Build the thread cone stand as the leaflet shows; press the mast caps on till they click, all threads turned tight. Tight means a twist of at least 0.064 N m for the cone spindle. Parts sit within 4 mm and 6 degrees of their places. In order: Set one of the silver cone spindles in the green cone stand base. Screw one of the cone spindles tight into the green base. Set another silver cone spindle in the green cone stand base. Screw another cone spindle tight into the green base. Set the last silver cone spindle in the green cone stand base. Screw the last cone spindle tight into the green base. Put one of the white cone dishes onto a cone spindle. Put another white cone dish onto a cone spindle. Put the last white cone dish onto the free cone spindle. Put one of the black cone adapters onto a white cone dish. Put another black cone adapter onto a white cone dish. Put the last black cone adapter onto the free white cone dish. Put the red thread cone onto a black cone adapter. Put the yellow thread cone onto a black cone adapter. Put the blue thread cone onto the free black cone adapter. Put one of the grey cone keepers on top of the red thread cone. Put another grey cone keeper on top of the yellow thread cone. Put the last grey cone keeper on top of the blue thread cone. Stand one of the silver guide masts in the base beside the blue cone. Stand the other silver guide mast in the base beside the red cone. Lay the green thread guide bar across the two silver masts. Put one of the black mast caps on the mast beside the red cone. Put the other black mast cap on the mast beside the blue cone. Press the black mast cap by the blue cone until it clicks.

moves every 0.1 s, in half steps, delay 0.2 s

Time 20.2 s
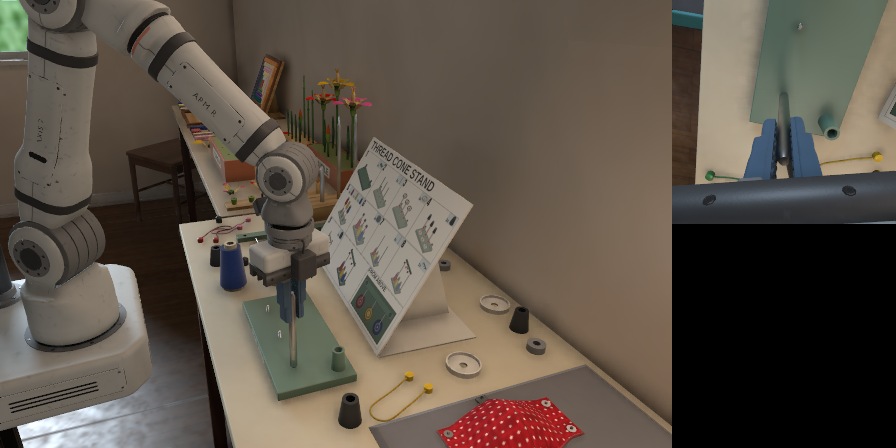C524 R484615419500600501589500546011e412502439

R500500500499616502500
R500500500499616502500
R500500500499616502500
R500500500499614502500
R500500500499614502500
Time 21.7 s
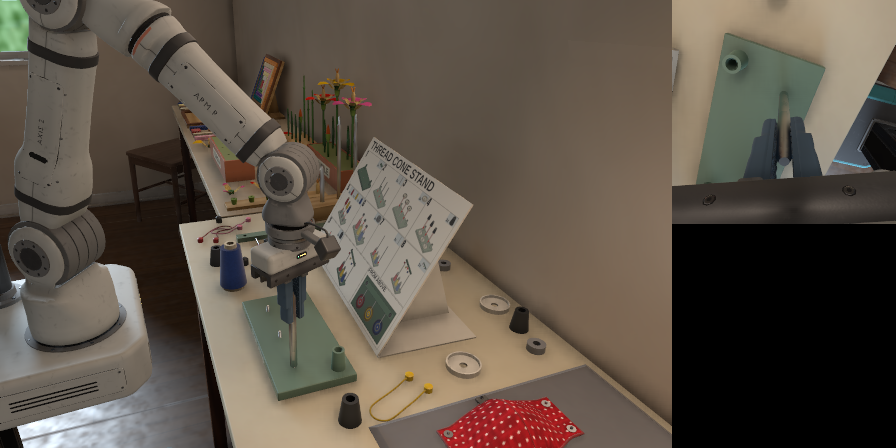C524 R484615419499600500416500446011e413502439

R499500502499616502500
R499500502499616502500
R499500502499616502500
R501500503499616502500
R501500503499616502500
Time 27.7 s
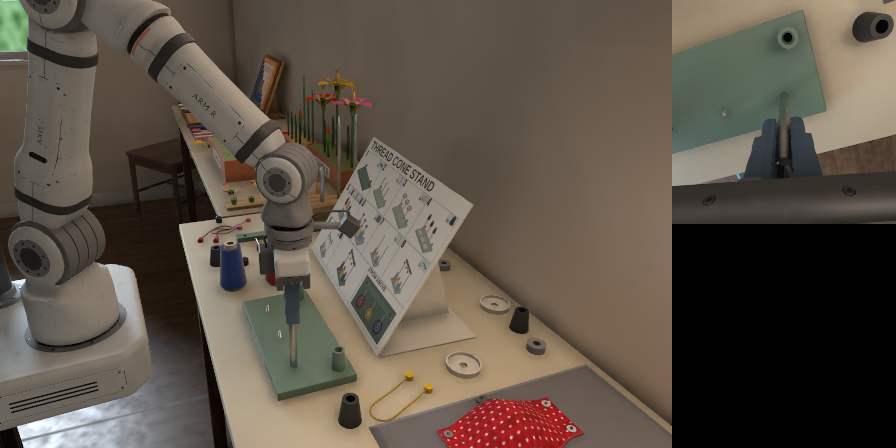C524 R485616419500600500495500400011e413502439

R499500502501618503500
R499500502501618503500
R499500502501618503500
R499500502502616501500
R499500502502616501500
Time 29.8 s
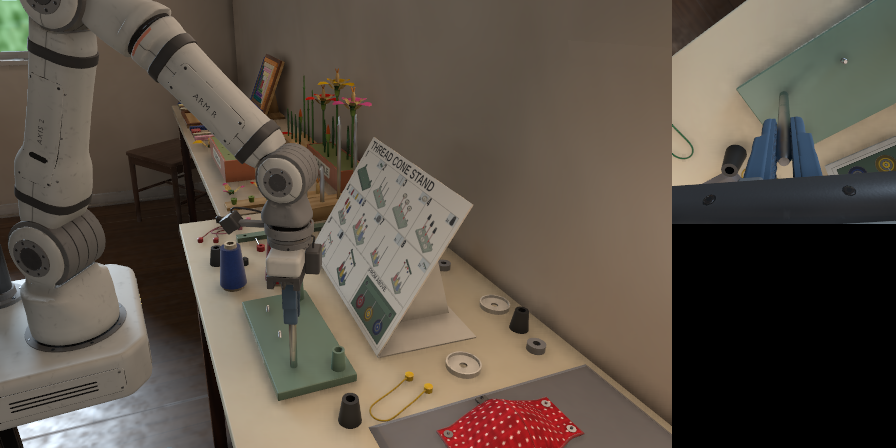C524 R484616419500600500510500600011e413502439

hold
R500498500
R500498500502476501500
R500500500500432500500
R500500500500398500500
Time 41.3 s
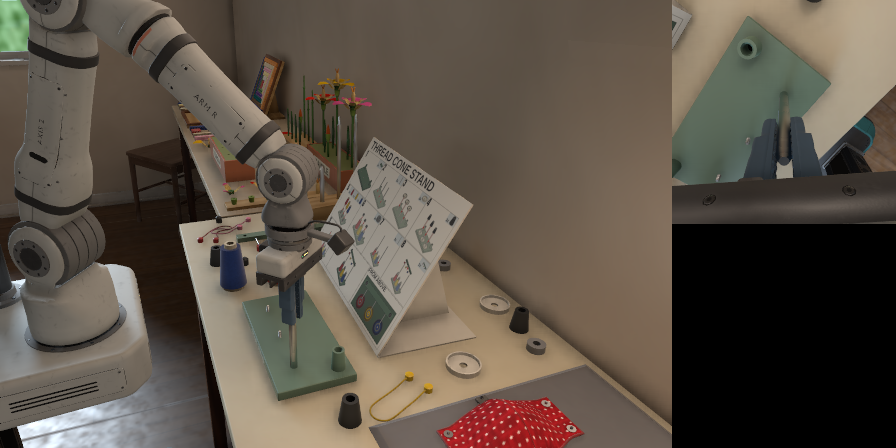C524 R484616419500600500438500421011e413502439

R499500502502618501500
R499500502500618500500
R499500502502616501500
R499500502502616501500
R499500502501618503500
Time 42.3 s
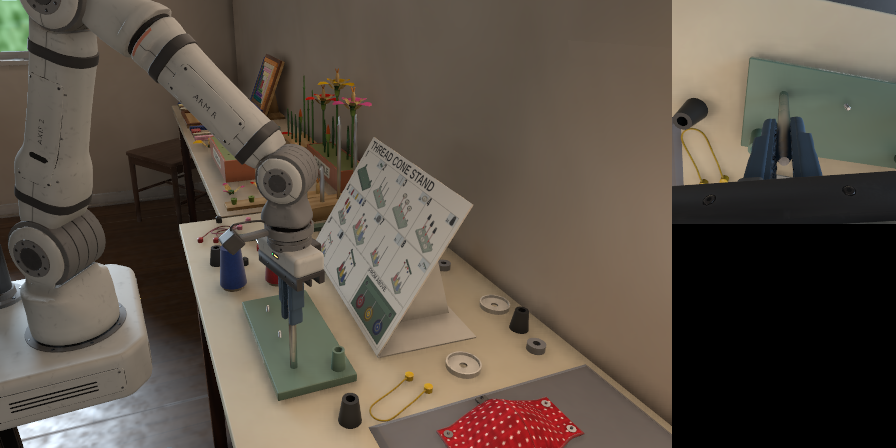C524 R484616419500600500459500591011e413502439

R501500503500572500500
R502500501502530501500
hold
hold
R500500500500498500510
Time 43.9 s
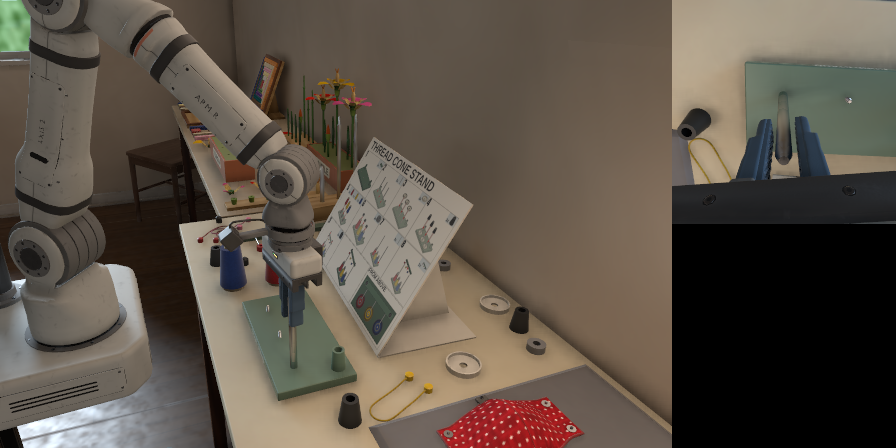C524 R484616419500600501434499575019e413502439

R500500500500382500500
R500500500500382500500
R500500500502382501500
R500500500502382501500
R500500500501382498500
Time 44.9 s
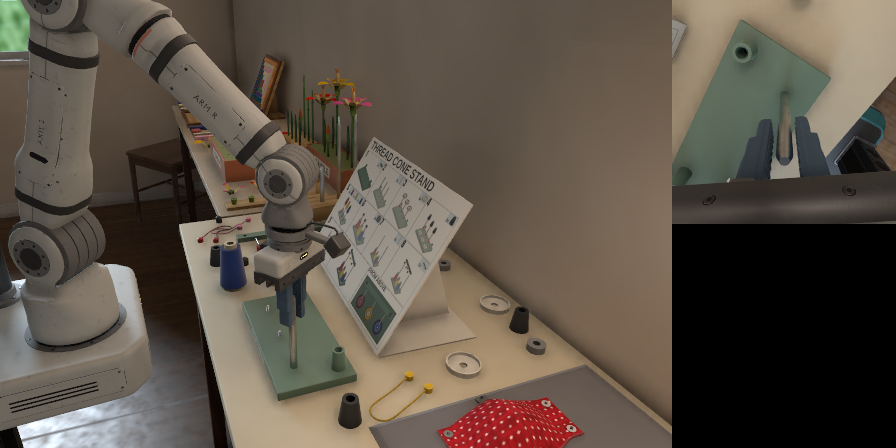C524 R485616419500600500465500406019e413502439

R500500500500382500500
R500500500500382500500
R500500500500382500500
R500500500502382501500
R500500500502382501500
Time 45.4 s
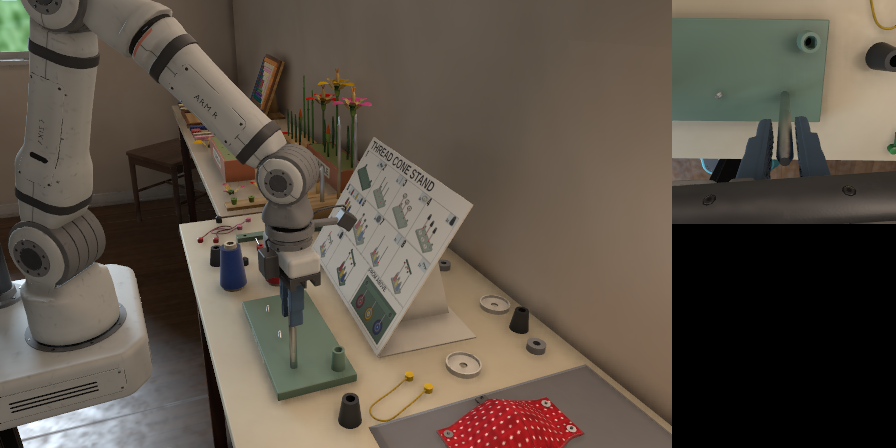C524 R484616419500600500562500422019e413502439

R500500500501382498500
R500500500501382498500
R500500500501382498500
R501500498500390500500
R500498500500428500500
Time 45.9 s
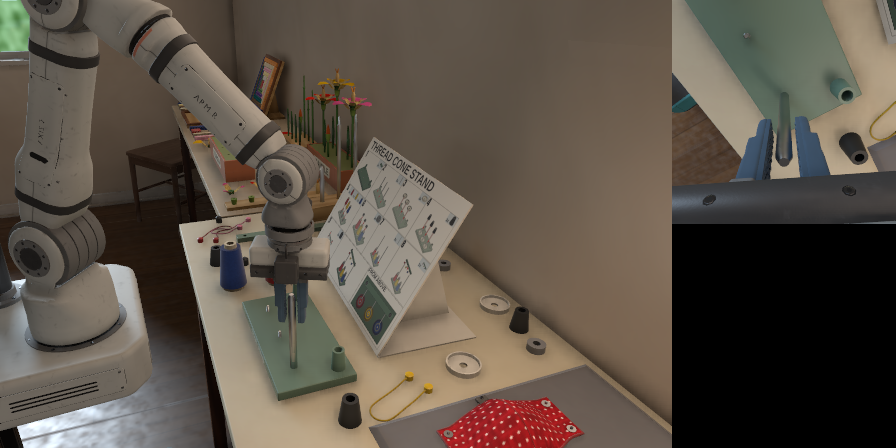C524 R484616419500600501597500524019e413502439

hold
R500500500
R500500500500500500481
hold
R500500500
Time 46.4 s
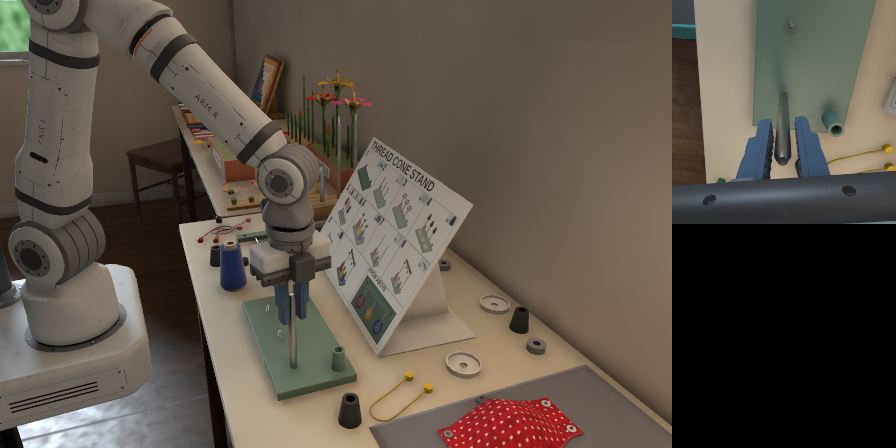C524 R484616419499600500585500553019e413502439

hold
R500500500500508500500
R500500500500546500500
R500500500500588500500
R500500500500612500500
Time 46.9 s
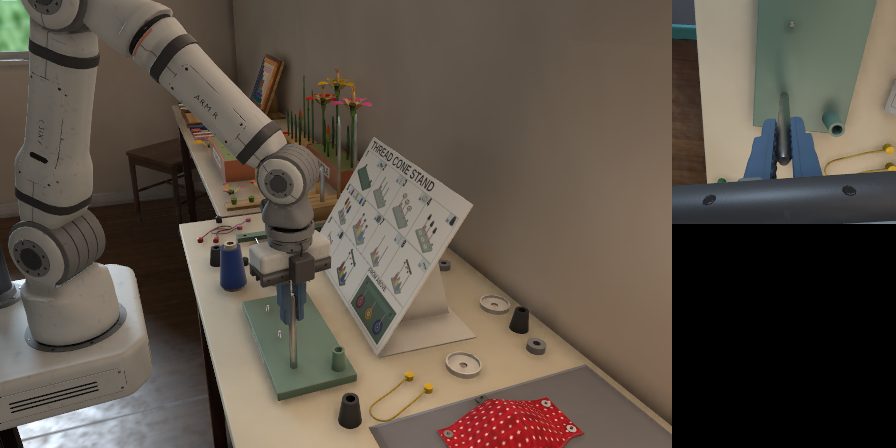C524 R484616419499600501587500549011e413502439

R500500500500616500500
R500500500499616502500
R500500500499616502500
R500500500499616502500
R500500500499618502500
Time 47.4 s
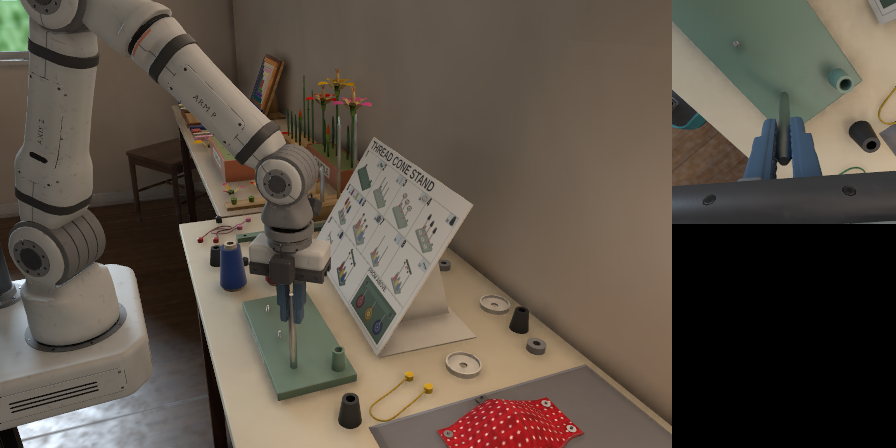C524 R484616419500600501590500456011e413502439

R500500500499618502500
R500500500499616502500
R500500500499616502500
R499500502501618503500
R499500502501618503500
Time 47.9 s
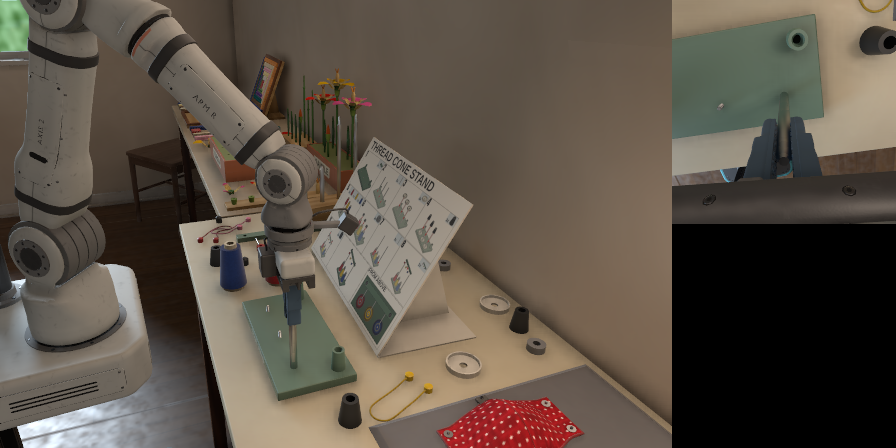C524 R485616419501600500510500400011e413502439

R499500502501616503500
R499500502501616503500
R499500502501618503500
R499500502502618501500
R499500502502618501500
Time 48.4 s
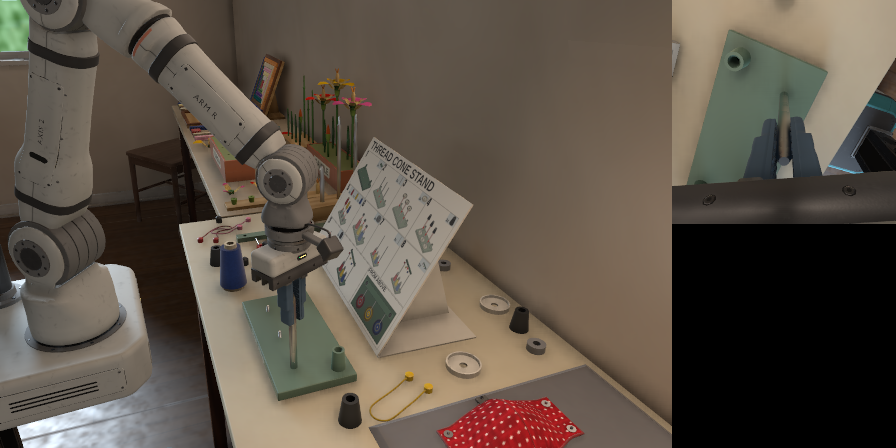C524 R484616419500600500420500440011e413502439

R499500502502616501500
R499500502502616501500
R499500502502618501500
R501500503502618501500
R501500503502618501500
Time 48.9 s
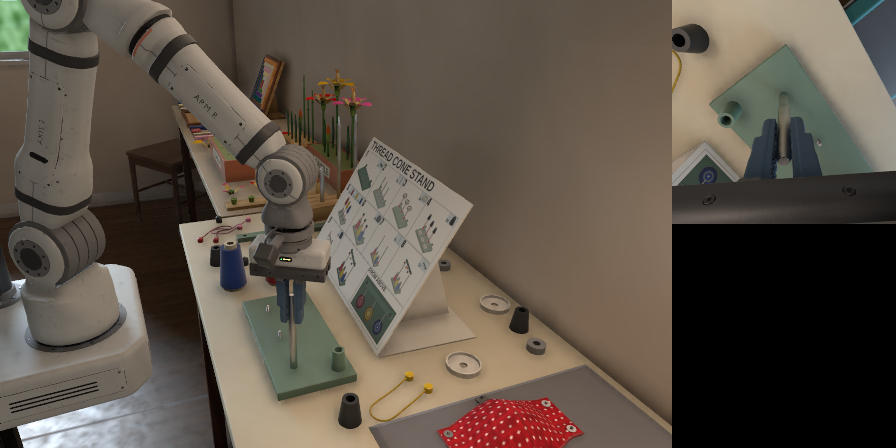C524 R484616419500600500412500547011e413502439

R501500503500610500500
R500500500500572500500
R500500500
R500500500502506501500
hold
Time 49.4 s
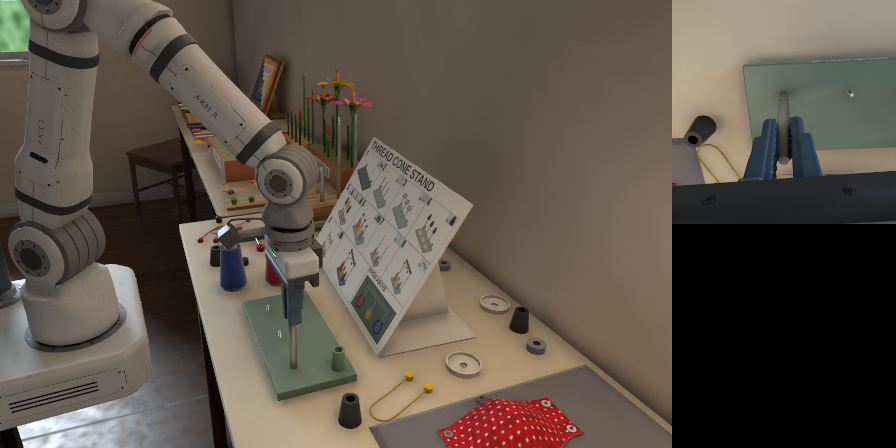C524 R484616419500600500464500593011e413502439

hold
R499500502500500500511
hold
hold
hold
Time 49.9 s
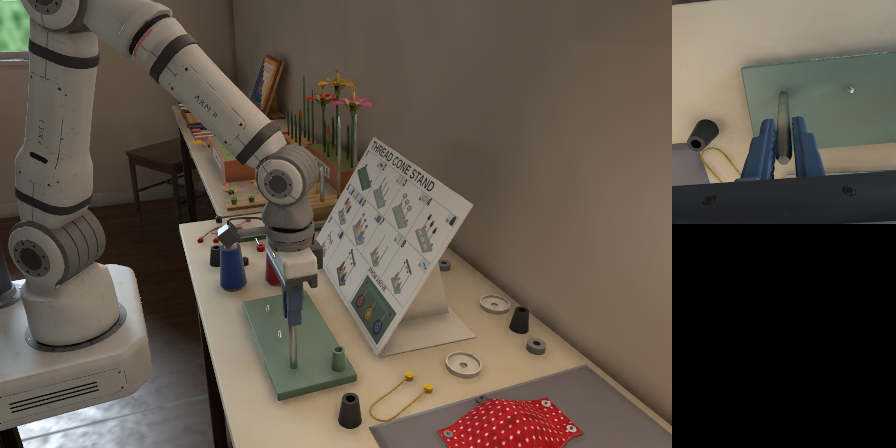C524 R484616420500600500465500594022e413502439

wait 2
R501484498
R501464498
R500444500
R499434504500500500512
R499436519500494500500
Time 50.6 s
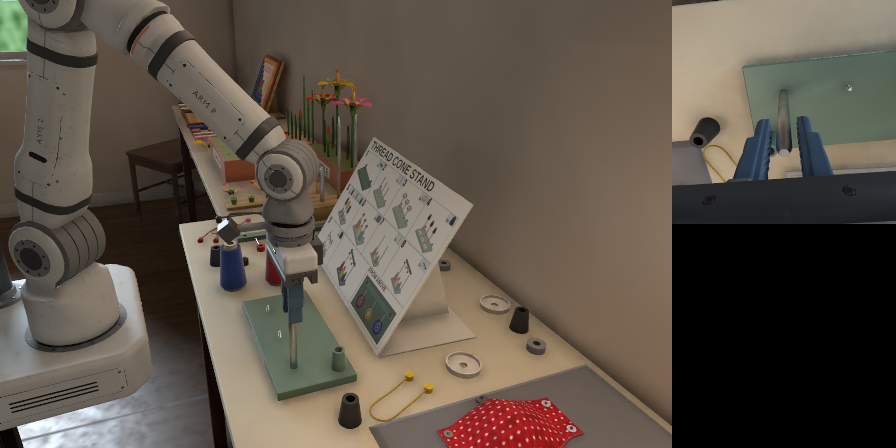C524 R484612419500600500465500594022e410501440

R499442540500484500500
R500452577499470502500
R500460607499460502500
R499472626502450501500
R497478630502444501500
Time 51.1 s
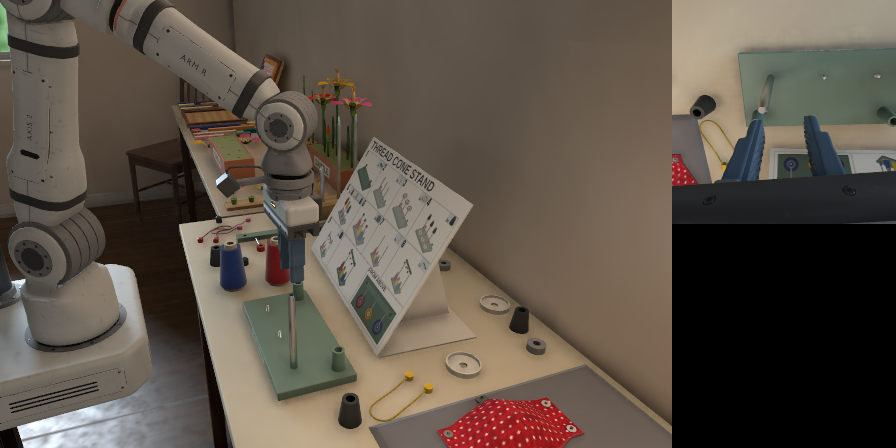C524 R484597430499600500452500588034e401499445

R497484630502438501500
R497488632502434501500
R497490630502432501500
R498492628502430501500
R497496625502426501500
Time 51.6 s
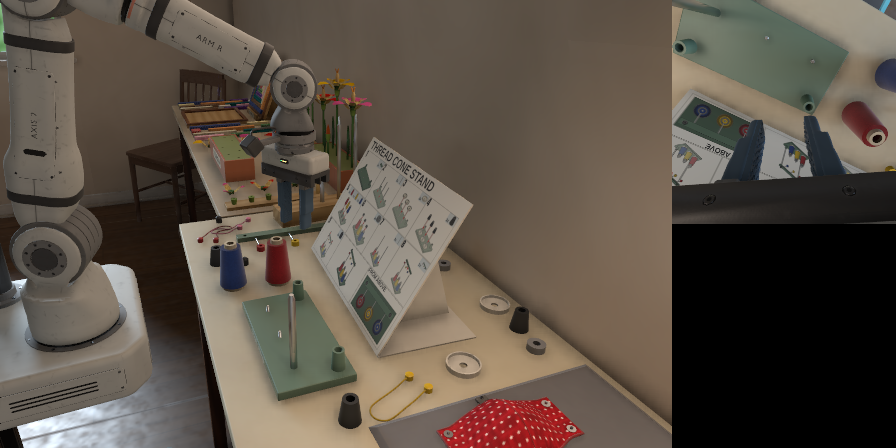C524 R484592463499600499415500552034e400499450

R497498625503424499500
R497498625503424499500
R499500626502426501500
R499502626502424501500
R499504626502424501500
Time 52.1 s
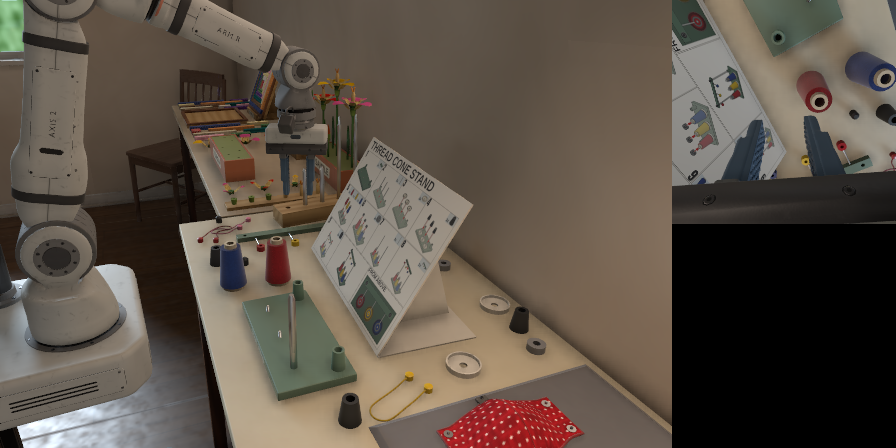C524 R483591495500600499400500490034e406500458

R499504626502424501500
R498506628500426500500
R498508628502428501500
R496510627502430501500
R498512628503434499500
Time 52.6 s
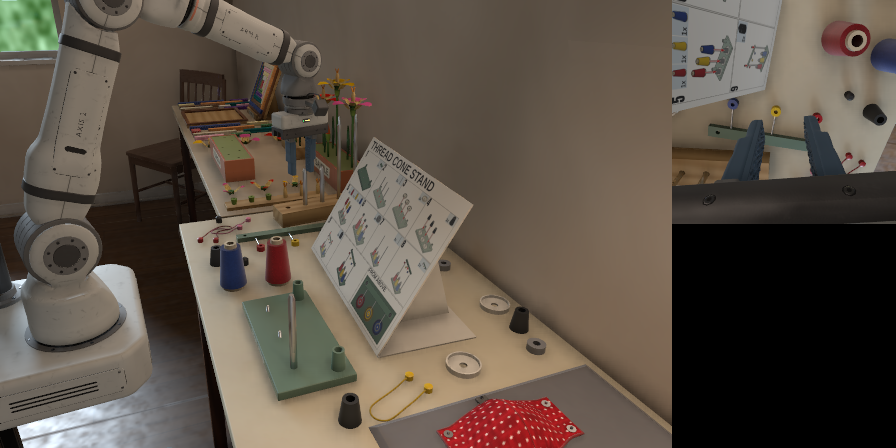C524 R482591527500600499427499431034e415506473

R499516630503436499500
R499518630502440501500
R498522628500446500500
R498530617500456500500
R496534599502464501500
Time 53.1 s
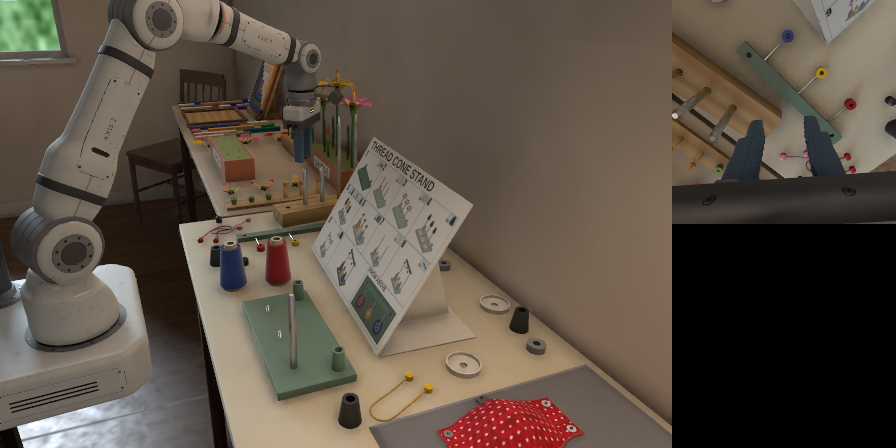C524 R482595559500600499475499403034e424518493

R499532564502476501500
R500526534503486499500
R499516513
hold
R500500500500500500500
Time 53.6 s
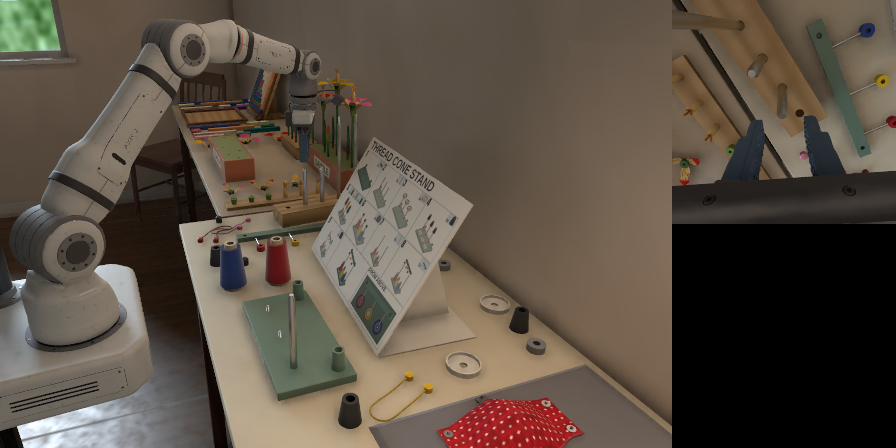C524 R482602578500600500499500400034e427527504

hold
hold
R501516498
R501534498
R500556500
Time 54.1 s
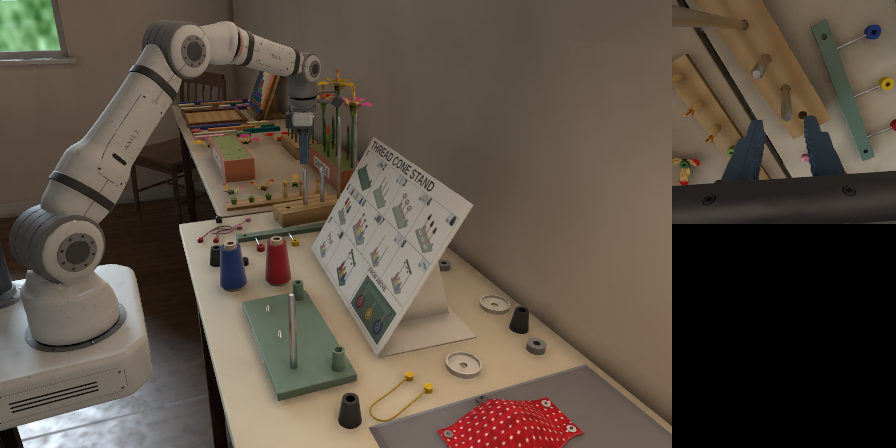C524 R482603578500600500500500400034e427527504

R500566500
R498562499499500502500
R501546498
R501524498
hold
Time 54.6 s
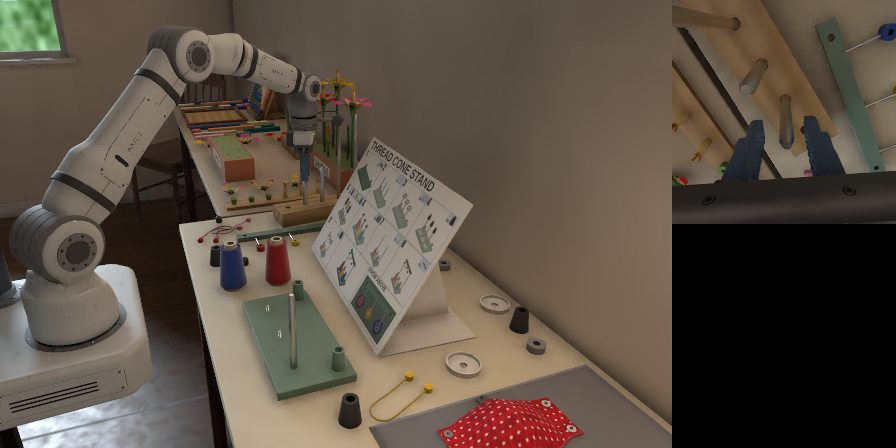C524 R482617578499600500499500400034e429531507

R500500500
R500500500500500500473
R500500500
hold
hold
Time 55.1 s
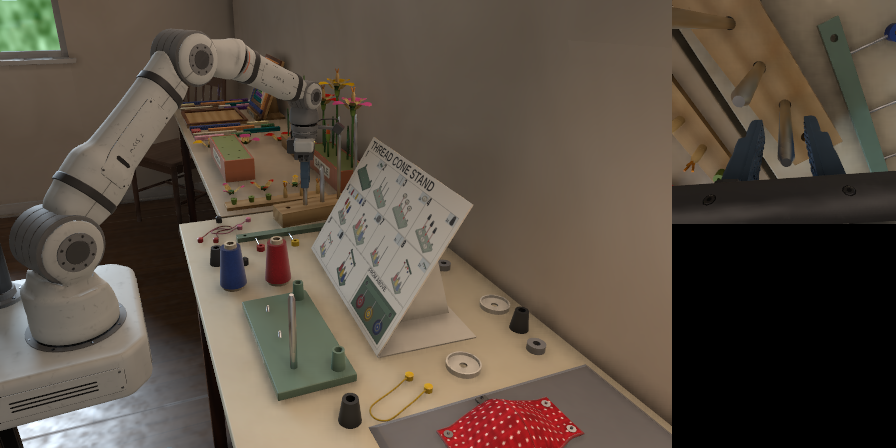C524 R482619578499600500499500400027e430531507

hold
hold
hold
R500498500500500500496
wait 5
R500484500
R500466500
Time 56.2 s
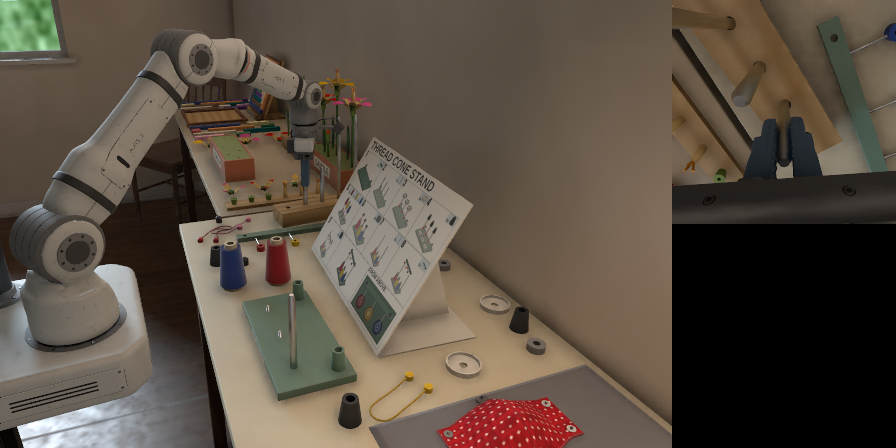C524 R482619578499600500499500400011e430531507

R500446500
R498434499500498500500
R498420489500488500500
R498410471500478500500
R498416437500464500500
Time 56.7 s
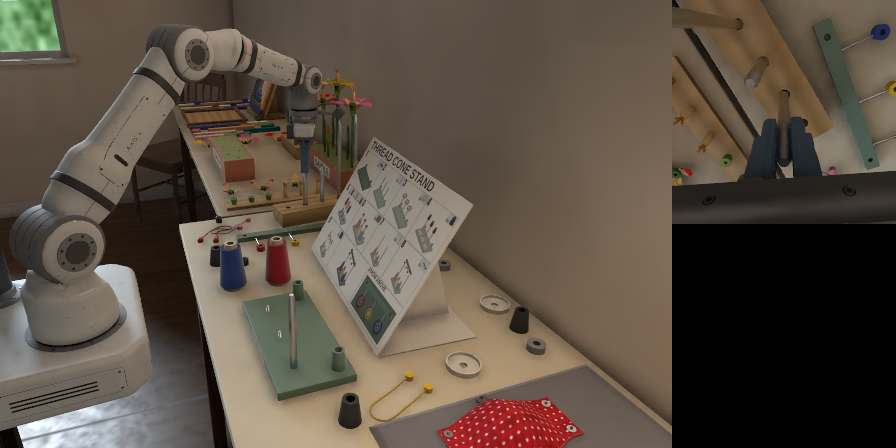C524 R482605577499600500503500400011e428527504

R498428409500454500500
R497448390500448500500
R496464383498444499500
R495478380498438499500
R495484380500436500500
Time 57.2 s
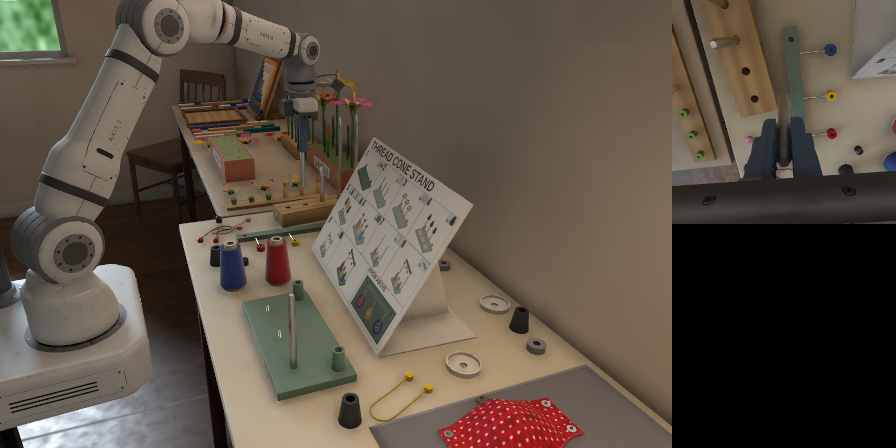C524 R481589555500600500541500409011e421513487

R497490381500434500500
R497496385498432499500
R496500387498432499500
R496500387498432499500
R496502387498430499500
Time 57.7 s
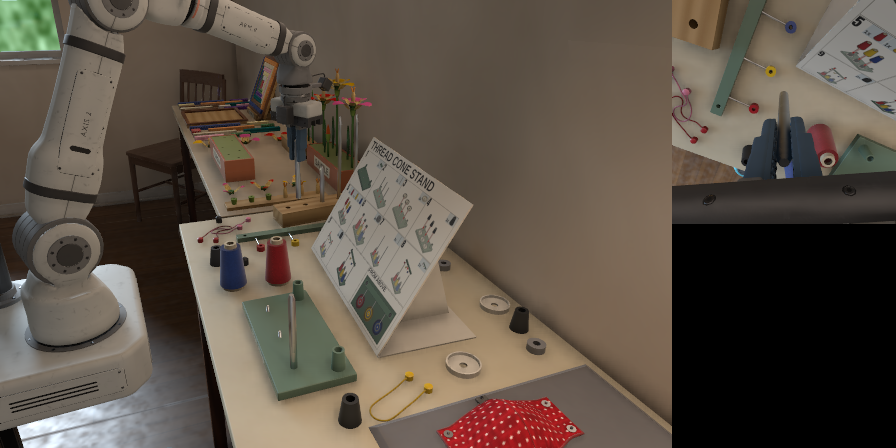C524 R480587525501600500585500447011e411503468

R495504391497430501500
R497506392499432502500
R499506392500434500500
R497508392500434500500
R494510393498434499500
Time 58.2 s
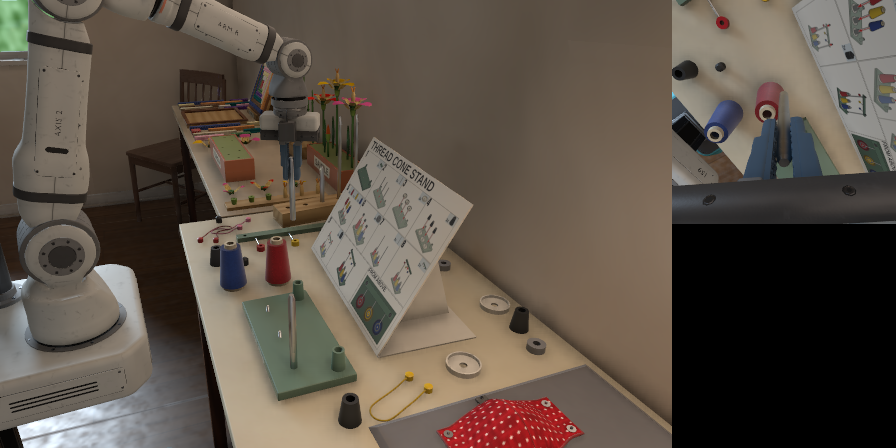C524 R479589497500600501600500504011e402499455

R497512392498436499500
R497514392498438499500
R497516390498440499500
R497518390498444499500
R496522387498448499500
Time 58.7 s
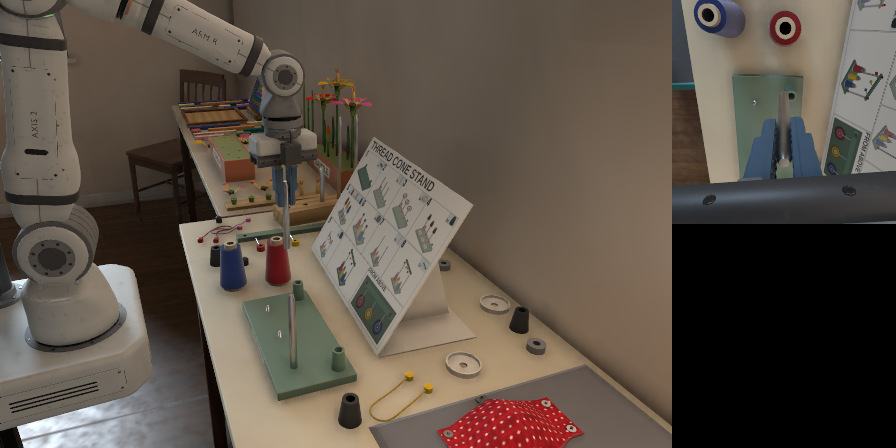C524 R478592469500600501583500556011e394498449

R496526389498452499500
R496532400498458499500
R498534416497466501500
R500532444499478502500
R501526470500488500500
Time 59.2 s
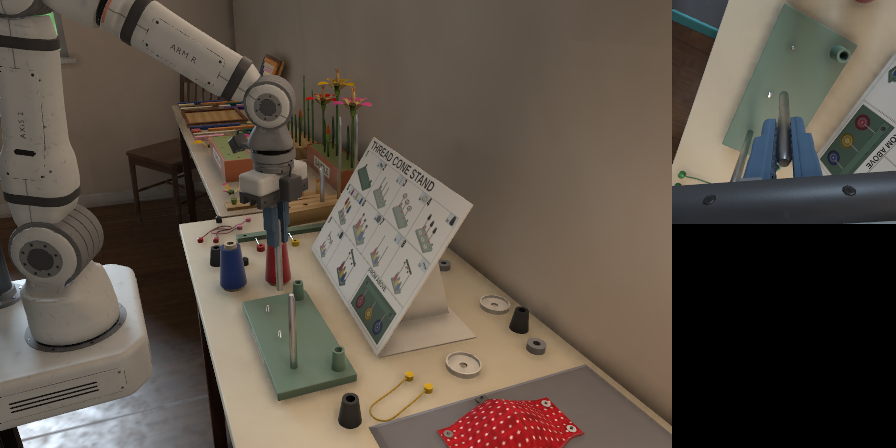C524 R476599443500600500556500583011e394498446

R500516489498494499500
hold
R502500501500500500500
hold
hold
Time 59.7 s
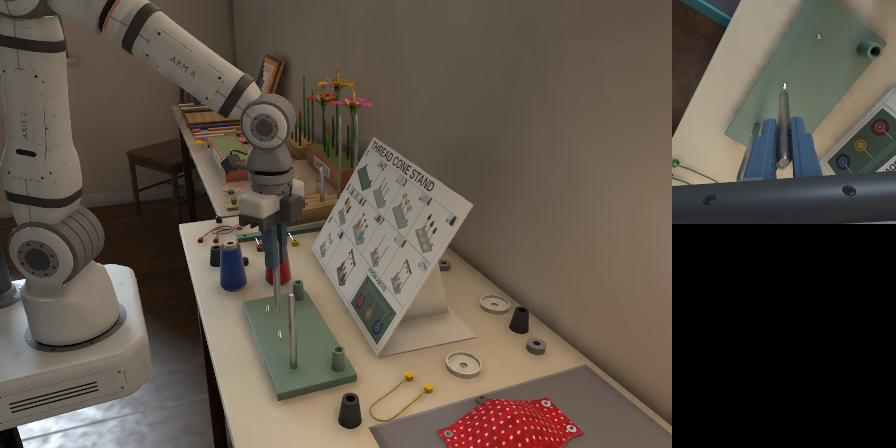C524 R477603439500600500550500586011e396498446

R500510500
R501520498
R501532498
R501536498
R500534500
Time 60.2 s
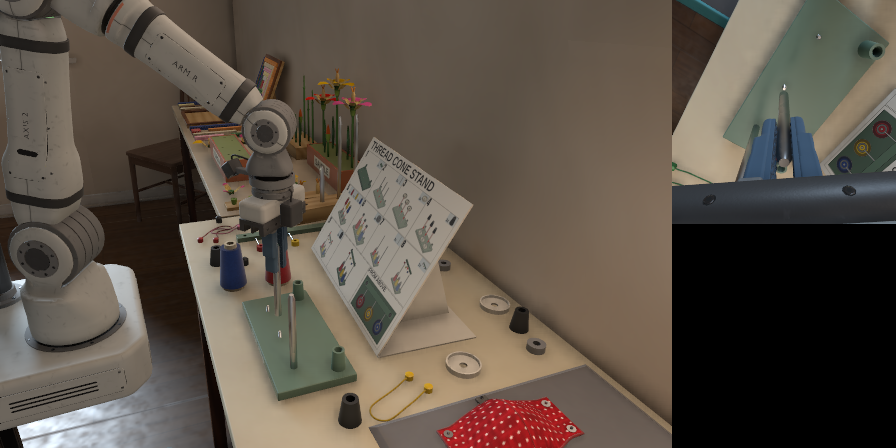C524 R477607439500600500551500586011e399499446

R500526500
R500518500
R500514500
R500512500
R500510500
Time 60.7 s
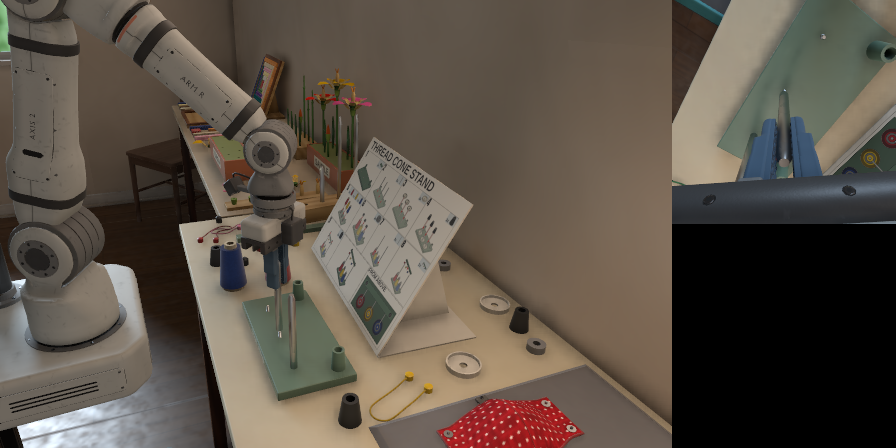C524 R477613439500600500551500586011e403499445

R500508500
R500506500
R500504500
hold
hold
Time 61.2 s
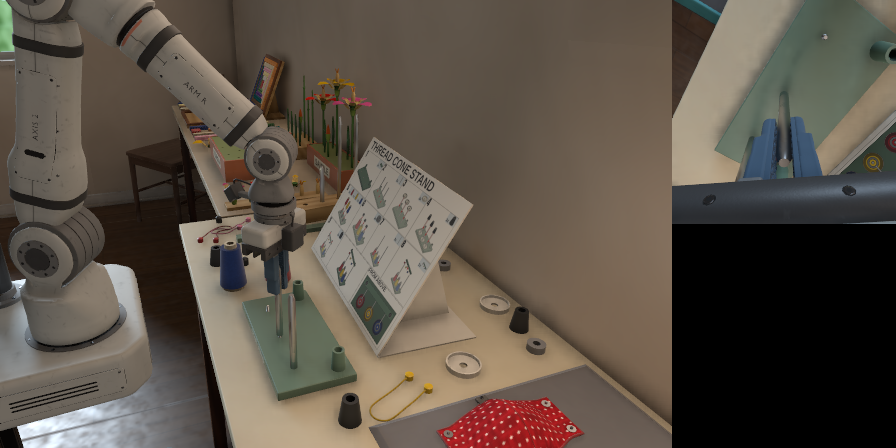C524 R477615439500600500551500586011e404499445

hold
R502498501501544498500
R502498501501590498500
R503498499501614498500
R501498498500614500500
R501498498500614500500
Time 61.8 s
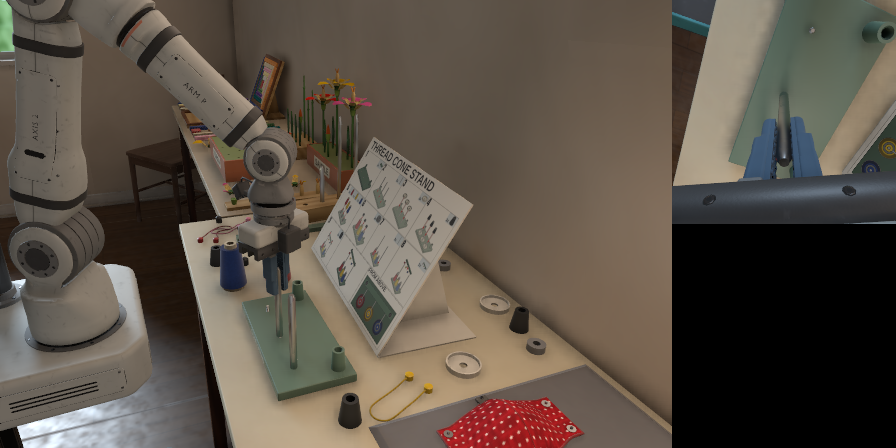C524 R477615439500600500580500560011e404499445

R501498498501614498500
R501498498501616498500
R501498498500616500500
R501498498500616500500
R498498499501610498500
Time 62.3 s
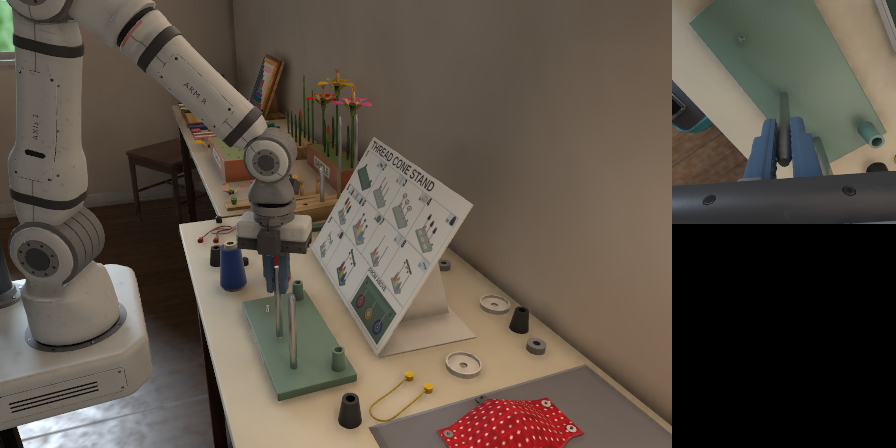C524 R477616439500600500593500465011e404499445

R498498499501584498500
R498498499500558500500
R498498499500542500500
R498498499500538500500
R498498499500538500500
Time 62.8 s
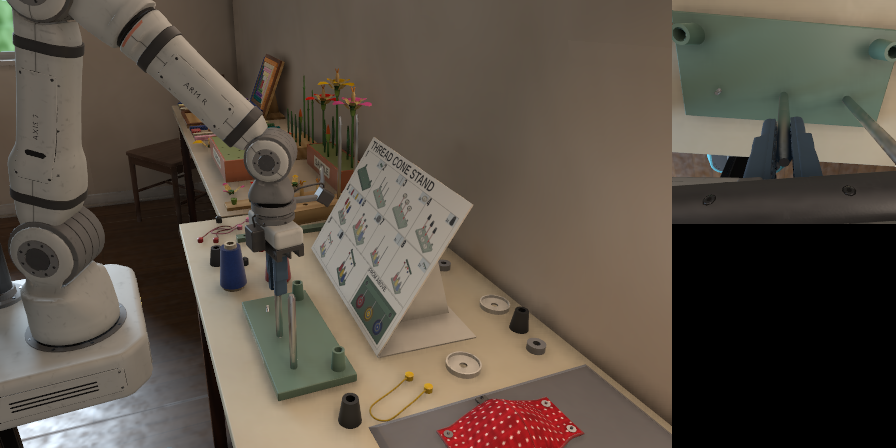C524 R477616439501600500544500410011e404499445

R498498499500542500500
R498498499500568500500
R498498499500594500500
R498498499500610500500
R498498499501614498500
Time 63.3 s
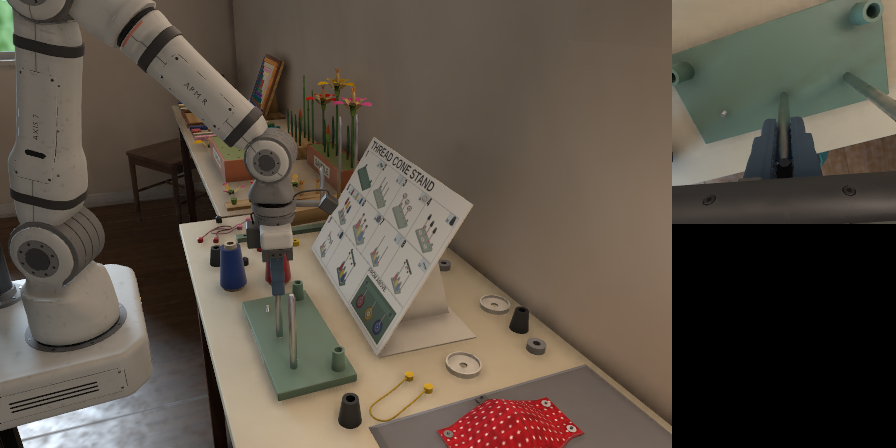C524 R477616439500600500499500400011e404499445

R499498502501616498500
R499498502500616500500
R499498502500616500500
R499498502501614498500
R499498502501614498500
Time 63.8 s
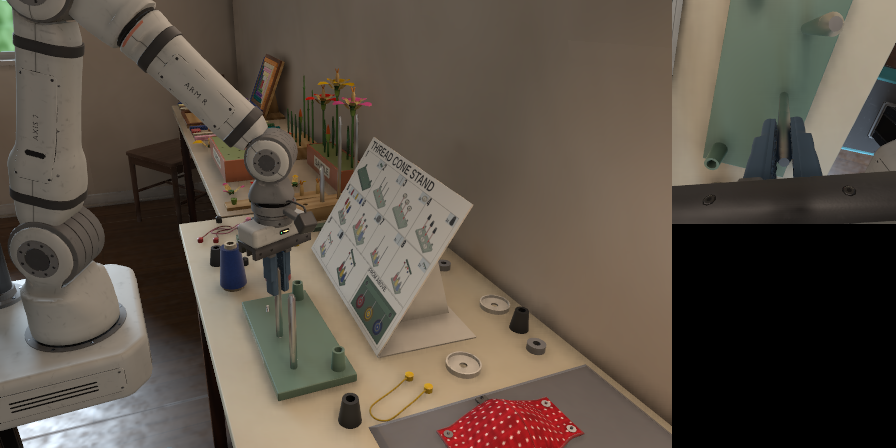C524 R477616439500600499415500447011e404499445

R499498502501616498500
R499498502501616498500
R499498502501616498500
R501498503501614498500
R501498503501614498500
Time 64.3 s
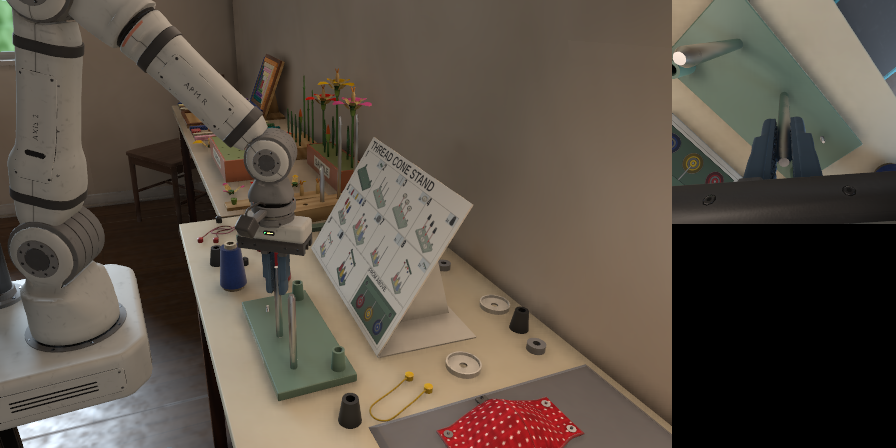C524 R477616439500600499410500543011e404499445

R502498501501616498500
R502498501501608498500
R502498501501570498500
R502498501501528498500
R502498501501506498500
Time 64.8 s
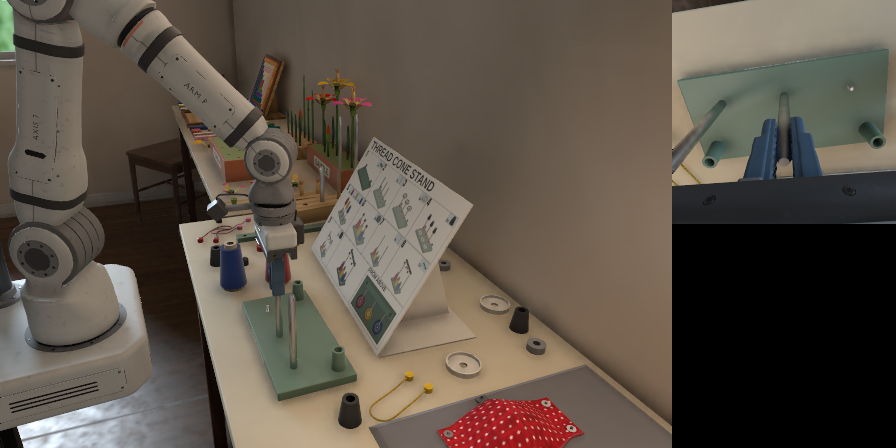C524 R477616439500600500484500599011e404499445

hold
hold
R502498501501500498510
R502498501501500498508
hold
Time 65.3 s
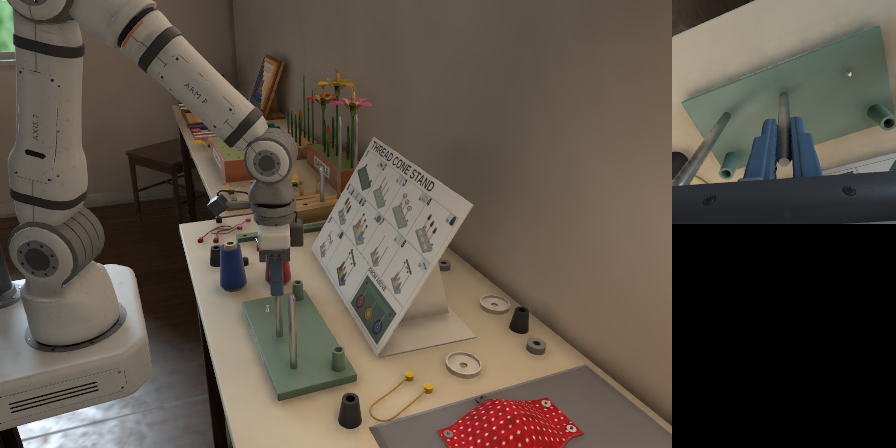C524 R477616439500600500490500600011e404499445

hold
R498500499500492500500
R500500500500454500500
R500500500500412500500
R500500500500388500500
